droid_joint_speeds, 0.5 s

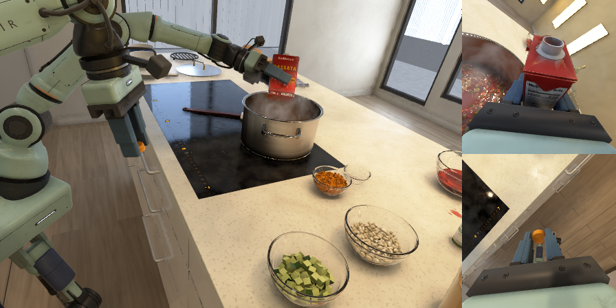R joints -8 38 65 69 -57 97 -131, 376 57 219, 18 10 -98, 21 -97 -6, 26. L joints 34 21 -7 65 73 40 128, 533 545 224, 96 -2 -29, 18 -76 63, 51. Torso joints 291. Camera 668 -309 479, -26 82 -51, 93 35 8

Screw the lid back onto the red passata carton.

[0.00, 0.00, 0.00, 0.00, 0.00, 0.00, 0.00, 1.00, -0.08, -0.03, -0.07, -0.06, -0.24, -0.11, -0.14, 0.52, 0.000]
